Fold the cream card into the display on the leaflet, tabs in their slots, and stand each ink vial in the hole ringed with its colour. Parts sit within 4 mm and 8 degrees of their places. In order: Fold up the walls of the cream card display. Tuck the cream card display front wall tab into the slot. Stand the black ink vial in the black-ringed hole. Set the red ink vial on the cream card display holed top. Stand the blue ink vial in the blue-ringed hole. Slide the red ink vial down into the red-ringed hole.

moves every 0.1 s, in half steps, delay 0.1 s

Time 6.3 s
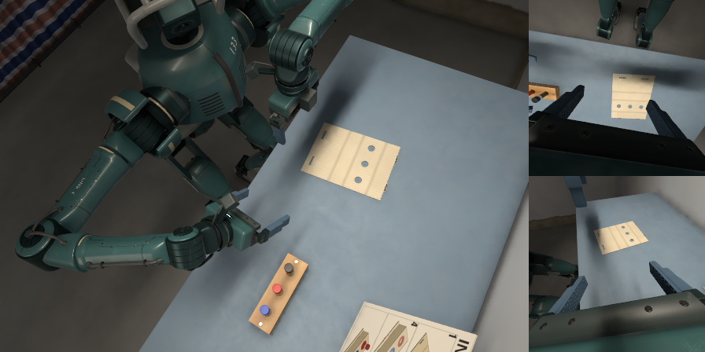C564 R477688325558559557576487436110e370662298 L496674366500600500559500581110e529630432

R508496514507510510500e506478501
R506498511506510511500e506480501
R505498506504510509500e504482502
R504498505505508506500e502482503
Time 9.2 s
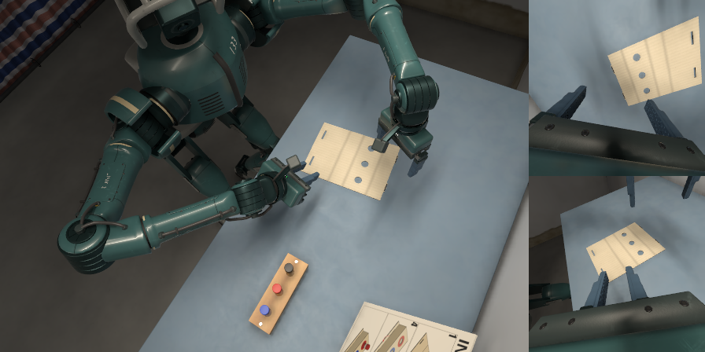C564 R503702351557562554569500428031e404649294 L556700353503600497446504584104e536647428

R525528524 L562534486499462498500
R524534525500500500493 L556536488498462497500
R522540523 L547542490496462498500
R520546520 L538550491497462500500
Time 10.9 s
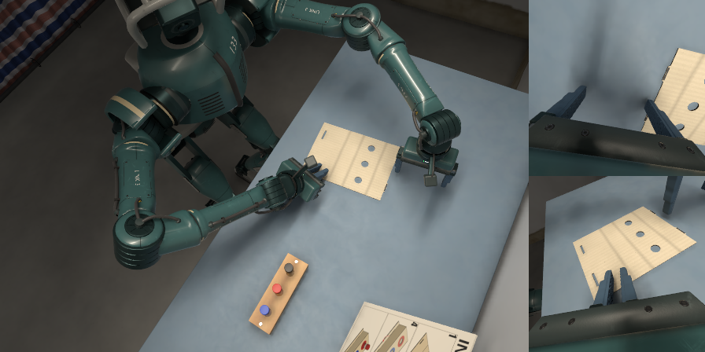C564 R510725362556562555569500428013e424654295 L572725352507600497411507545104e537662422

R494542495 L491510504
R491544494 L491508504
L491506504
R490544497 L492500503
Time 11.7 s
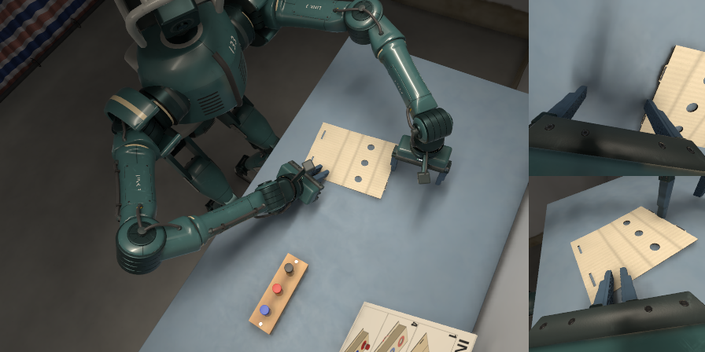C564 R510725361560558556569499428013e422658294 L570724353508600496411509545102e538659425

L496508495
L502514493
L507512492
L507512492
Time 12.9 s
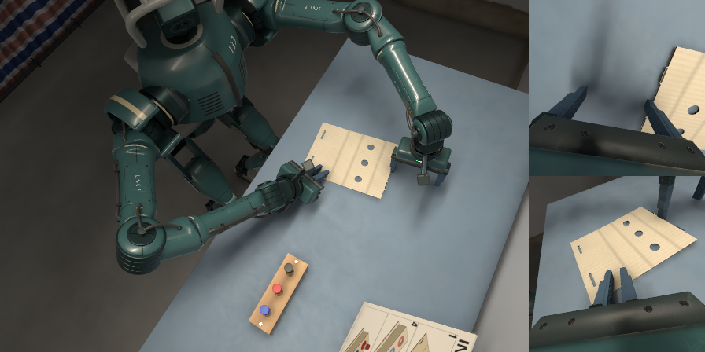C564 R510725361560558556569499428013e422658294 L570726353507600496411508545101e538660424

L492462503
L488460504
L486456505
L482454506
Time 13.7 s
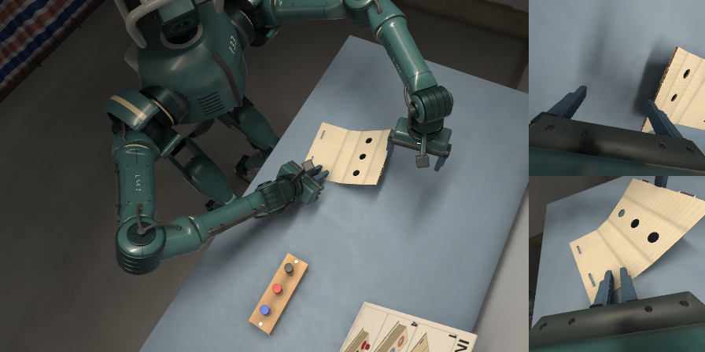C564 R510725361560558556569499428013e422658294 L563706357507600497410508544103e538648431

L446450525e496456535
L443460528
L440470530
L434478532
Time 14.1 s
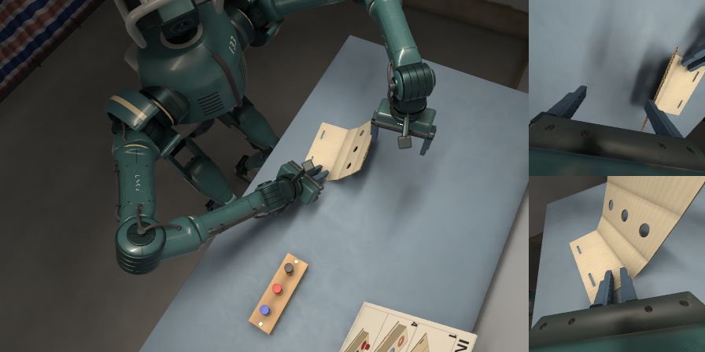C564 R510725361560558556569499428013e422658294 L552696362507600496410508543103e538640440

L428486537
L423496538
L423508538
L425518536e496484528
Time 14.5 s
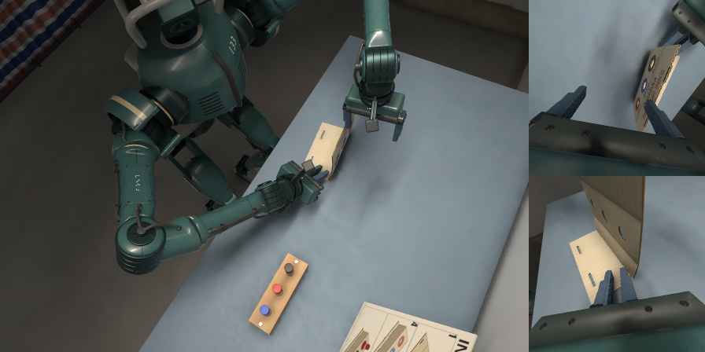C564 R510725361560558556569499428013e422658294 L535693370507600496410508543104e538636448

L431532534
L436544531
R494544499493498510503 L448554527
L457560522
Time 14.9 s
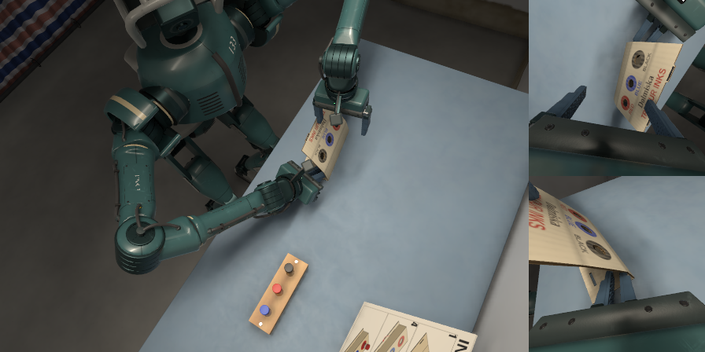C564 R509725361559558556569499428011e422657294 L520699377507600496410508543104e538635451

R496544498494500509500 L468560517
L476558511
L488554504
L497548500501500502497e504512485
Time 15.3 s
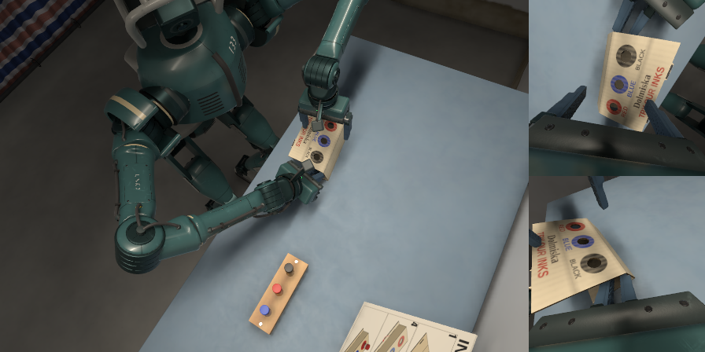C564 R509725361559558556569499428012e422657294 L513711381506600496410507543103e540638449

L503540498501500502500
L508534497502500503495
L511530494502500503500
L516526491501500502490
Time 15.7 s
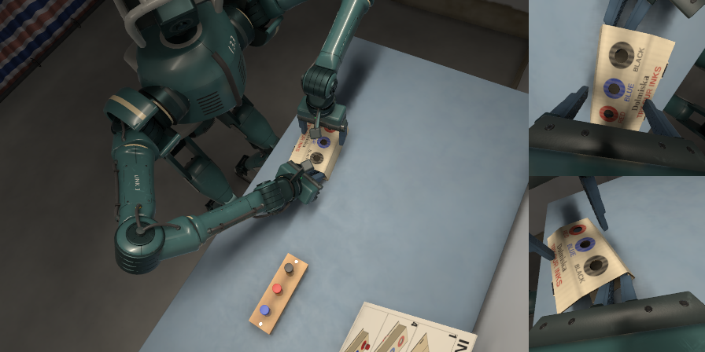C564 R509725361560558556569499428012e421658294 L513718381504600498410504544097e540641448

L516522491501500502500
R496544498494500512500 L518514491501500502487
R496544498 L516510491500500503500
L510510493500500503490
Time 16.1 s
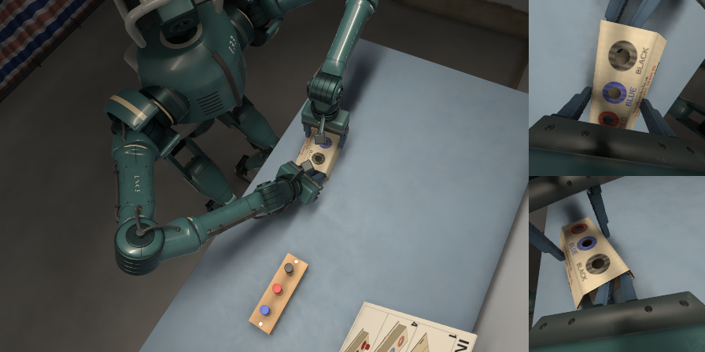C564 R510725361559557556569499428013e421658294 L514720380501600500410501544081e541643447

R493544498496500508500 L508512494501500502490
R489544496501500504500 L506516495501500502490
R488544494504498502500 L505520496
R486544491502498503500 L500522497502500503500
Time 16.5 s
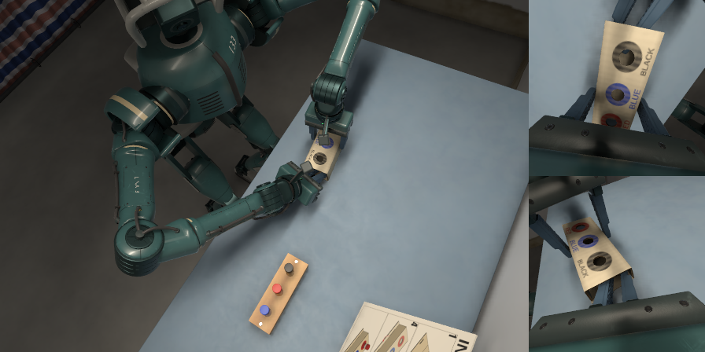C564 R510725361561554557569499428014e418664292 L516721380501600499410502544071e542644447

L500524497
L500524497502500503496
L502522499
R491544494496498511500 L502522499502502503490
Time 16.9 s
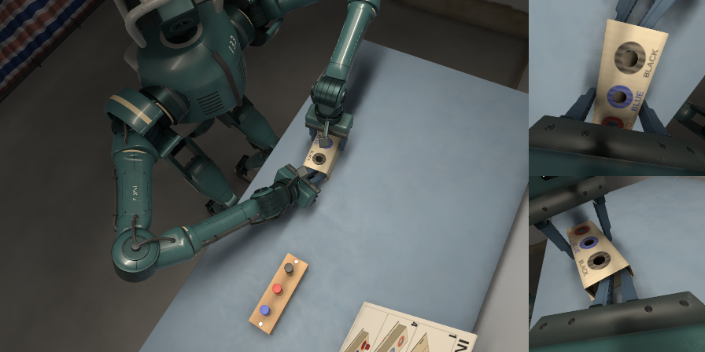C564 R509724360563551559569499428014e416667291 L516723380501600499410501543072e542645446

L500522500
L496524501504502505496
L496526501
L496526501504502505490
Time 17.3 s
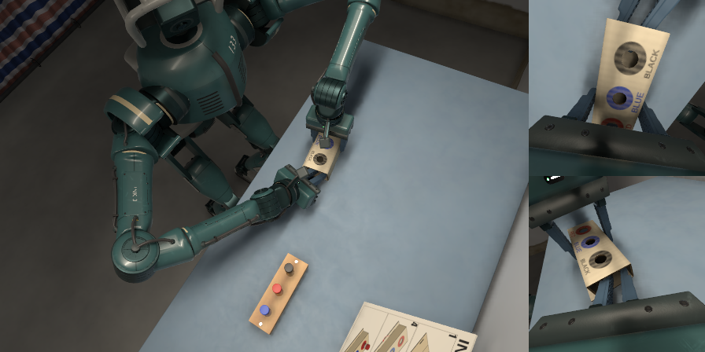C564 R509724360563550559569499428014e415668291 L516724379502600499410502543069e542645446

L497526502504502505490
L498526501504502505490
L500526500502502503500
L500524500502502499500
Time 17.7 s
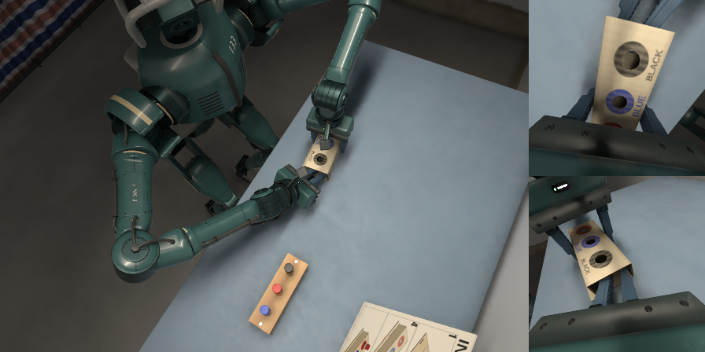C564 R509724360563550559569499428014e415668291 L517726379501600499410502543068e542646446

L504524499500502497500
L506526498499502496490
hold
hold
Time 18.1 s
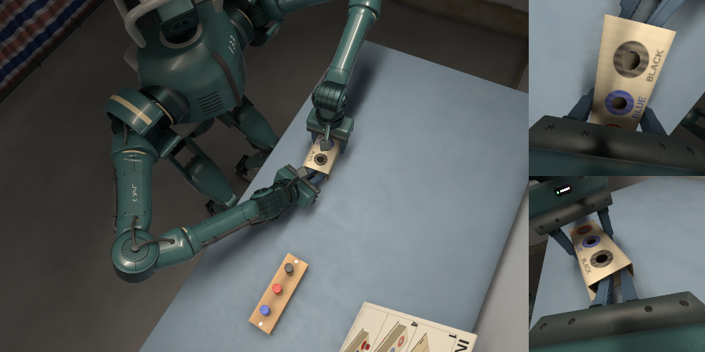C564 R509724360563550559569499428014e415668291 L517727379502600498410502543067e542646445

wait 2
R494544499491498514500 L503516500502500499510
R497544502487498520500 L498506501502500503509
R498544504486498521500 L498502501502500503500
R501544504486500518500 L500498500500500500514
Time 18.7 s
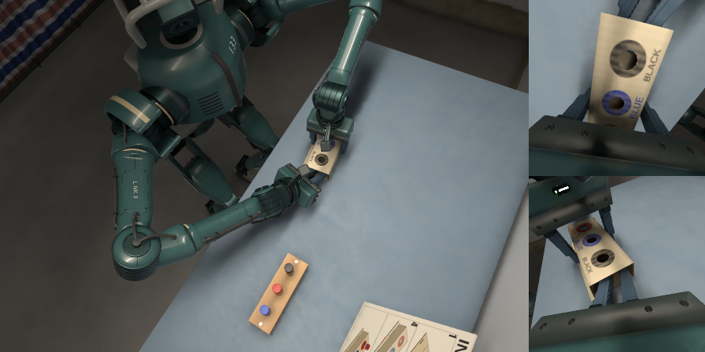C564 R509725360560556557569499428014e419661293 L516727379499600500410499543077e542647445

L496484498499500496500
L490472500498500494522
L486472501501500504500e492480503
L487476502508500517509
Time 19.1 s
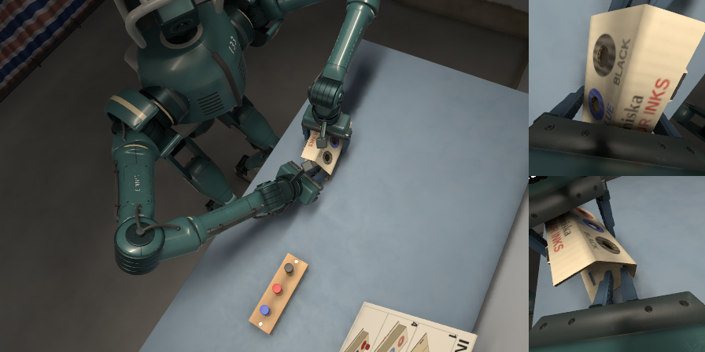C564 R510725361560558556569499428014e422658294 L513722380500600500409500542103e541643446

L494478502512500526500
L497482500514500532500
L500484500515502534500
L502484499516502535500
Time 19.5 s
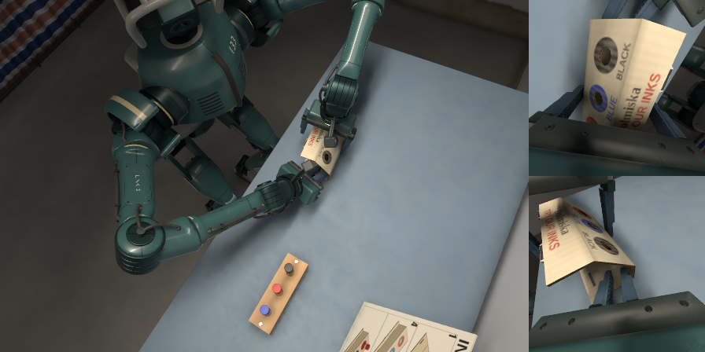C564 R510725361560558556569499428014e422658294 L512717381479597510412477541109e543647446

L505484496516500535500
L506488495515500534485
L510492493514500532500
L512496493512502529500
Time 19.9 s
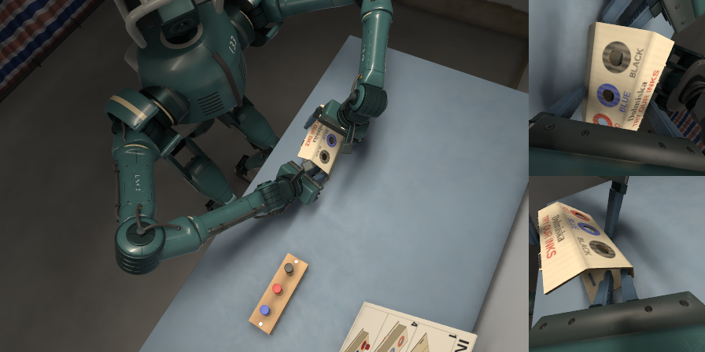C564 R510725361560558556569499428014e422658294 L514714380456588520421452537098e544654443

L508498494509502518500
hold
hold
L499504498500500503497
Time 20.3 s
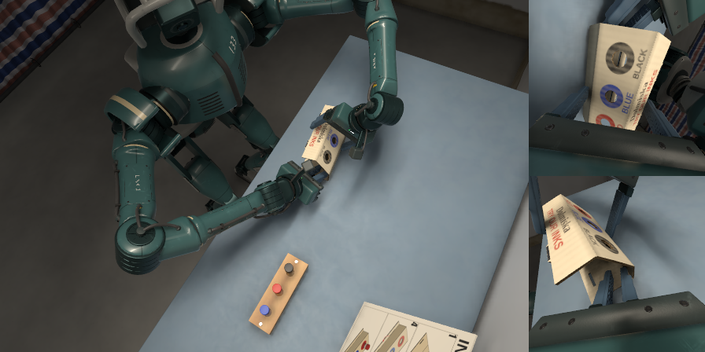C564 R510725361560558556569499428014e422658294 L515714379450583524425445535096e544656440

L499506498498500501490
L502510496496500495490
L502512496493502488490
L502516496490500480490
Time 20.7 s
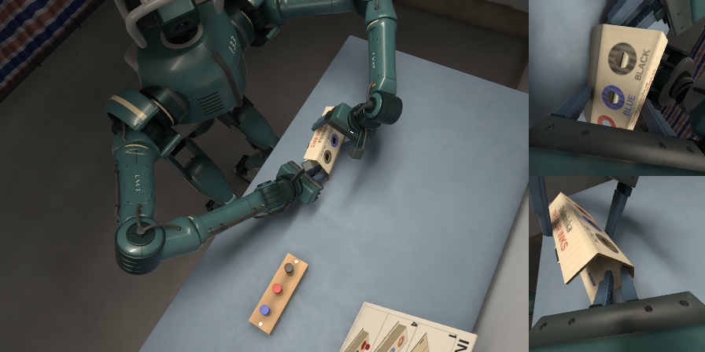C564 R510725361560558556569499428014e422658294 L516715379454586521422450537083e544655441

L499516498488500474500e496472515
L497518500486500471500
L497516500486502471496
L497516500486502471500
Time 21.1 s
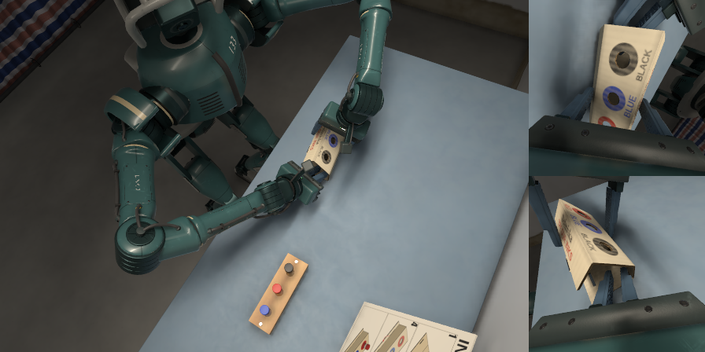C564 R510725361560558556569498428014e422658294 L516717379474596512413472541079e543649445

L497514500487502470500
L497510500486500471500
L499508498487500472492
L499508498491502482500
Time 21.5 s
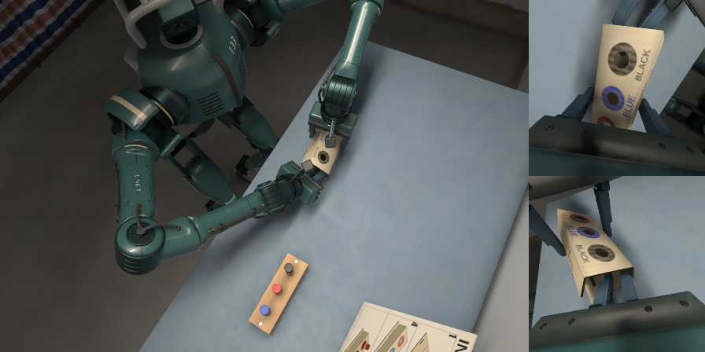C564 R510725361560558556569499428014e422658294 L515720379496600502409496542073e541644446

L496508501497502492495
R490544497499498508500 L499512498499502498500
R489544496501498504500 L502520499
R487544492502498503500 L502524499
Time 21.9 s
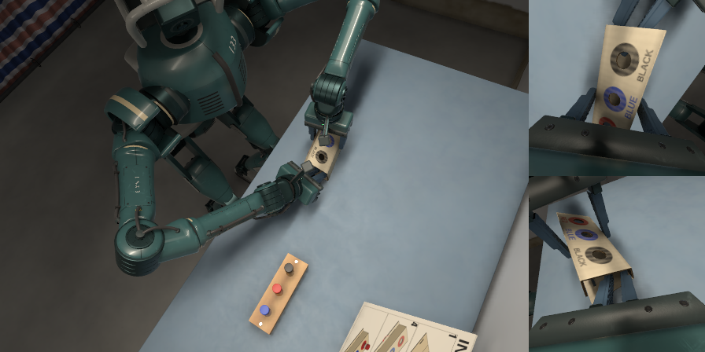C564 R510725361561555557569499428014e419662293 L515721379501600499409501542071e541643446

R487544492502498503500 L502524499
R487544492499500506500 L500518500
hold
hold
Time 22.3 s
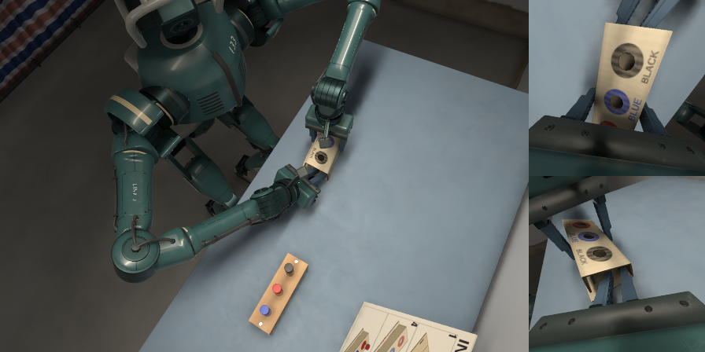C564 R509724360563550559569499427014e416667291 L516723379501600499410501543071e541644446

hold
L496504501504500505511
L491496504505500506523
L490490503506500511500e498494501
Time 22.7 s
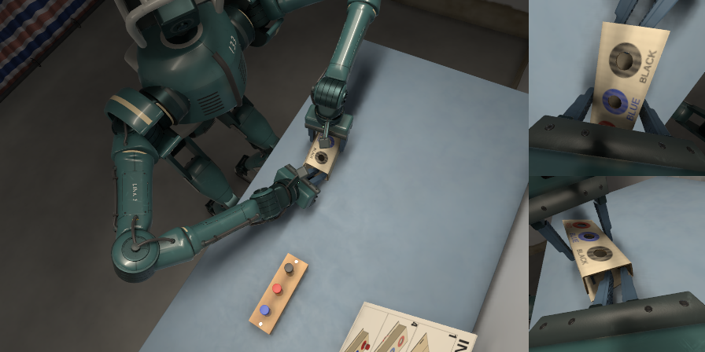C564 R509724360563550559569499427014e415668291 L514722380499600501409498542085e541644446

L491484502506500515519
L492480503508500521500
L494480502513500528505
L496480501516500531500
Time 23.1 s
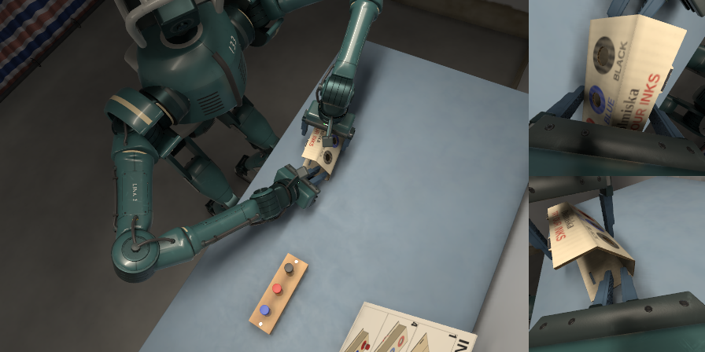C564 R509724360563550559569499427014e415667291 L513718380484598507411482541108e542645446

L499480498514500532500
L500480497513500530500
L503482498513502530500
L505484496516502531500
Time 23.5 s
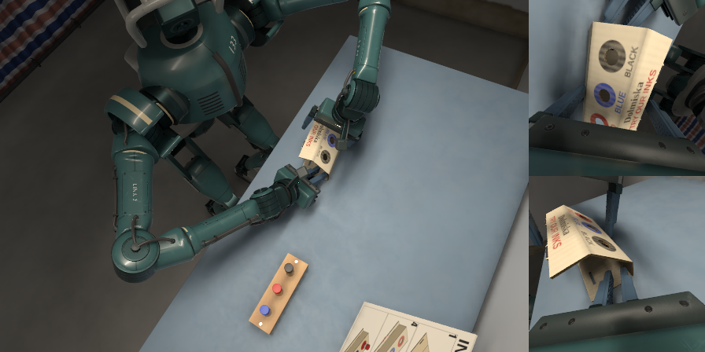C564 R509724360563550559569499427014e415667291 L513714380462591517418458538108e543651444

L506484495516500531500
L508486494514500532500
L508490494513500530500
L505496496509500518500
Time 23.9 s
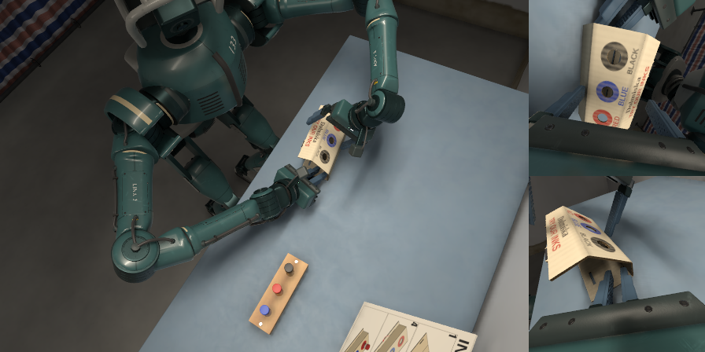C564 R509724360563550559569499427014e415667291 L514710380443578526430437533108e544657440

hold
hold
L505506496501502502495
L509510496501502502484
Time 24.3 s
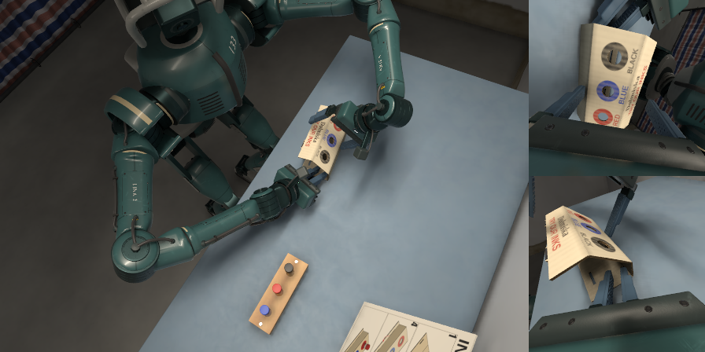C564 R509724360563550559569499427014e415667291 L515710379441576527431435532106e544658439

L508514494498500494500
L503516498495500484490
L499518498491500474500e498472517
L496520501486500468500
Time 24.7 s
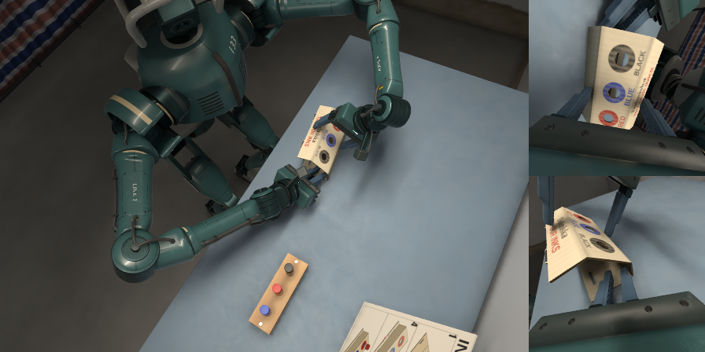C564 R509724360563550559569499427014e415668291 L515713379449583524425444535087e543655440

L497520502485500466500
L497522502485500466496
L498522501486500468500
L500522500487500470495
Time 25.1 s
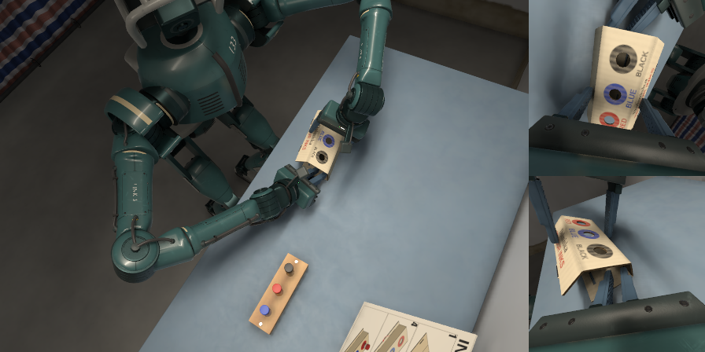C564 R509724360563550559569499427014e415668291 L514716379472595513414469540084e543649445

L503520498487500470500
L503520498487500472494
L506518498489500476500
L504516499492500479494e490478497
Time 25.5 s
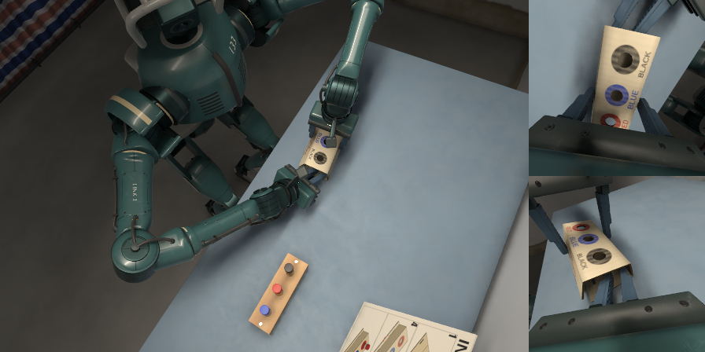C564 R509724360563550559569499427014e415668291 L515719379493600502409493542076e542644447

L506516498495500486500
L506518498498500494490
L506518498502500499490
L502520499
